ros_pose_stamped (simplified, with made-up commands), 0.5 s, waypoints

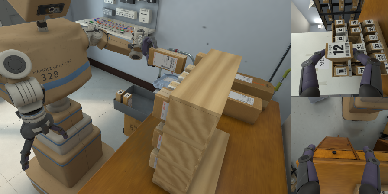R 349 -280 406, 0 0 -100, 0 100 0, 126, tips 0 -74 146, 0 74 147. L 497 164 643, 71 -71 -1, 0 1 -100, 60, tips 0 38 145, 0 -39 146. Base. Camera 786 -456 915, -36 73 -58, 86 50 8
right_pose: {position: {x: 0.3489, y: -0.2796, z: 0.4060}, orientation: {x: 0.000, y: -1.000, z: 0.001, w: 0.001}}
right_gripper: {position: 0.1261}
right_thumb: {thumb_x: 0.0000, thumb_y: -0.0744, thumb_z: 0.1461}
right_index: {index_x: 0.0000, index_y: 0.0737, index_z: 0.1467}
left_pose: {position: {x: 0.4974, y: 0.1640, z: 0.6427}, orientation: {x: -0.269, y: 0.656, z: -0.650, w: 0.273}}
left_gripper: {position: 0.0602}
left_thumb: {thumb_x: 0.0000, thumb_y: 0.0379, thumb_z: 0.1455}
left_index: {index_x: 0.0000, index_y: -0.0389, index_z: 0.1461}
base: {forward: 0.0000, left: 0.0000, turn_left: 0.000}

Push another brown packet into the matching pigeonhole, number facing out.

right_pose: {position: {x: 0.3490, y: -0.2795, z: 0.4060}, orientation: {x: 0.000, y: -1.000, z: 0.000, w: 0.000}}
right_index: {index_x: 0.0000, index_y: 0.0736, index_z: 0.1467}
left_pose: {position: {x: 0.6150, y: 0.1650, z: 0.6398}, orientation: {x: -0.270, y: 0.651, z: -0.653, w: 0.278}}
left_gripper: {position: 0.0453}
left_thumb: {thumb_x: 0.0000, thumb_y: 0.0049, thumb_z: 0.1349}
left_index: {index_x: 0.0000, index_y: 0.0090, index_z: 0.1278}
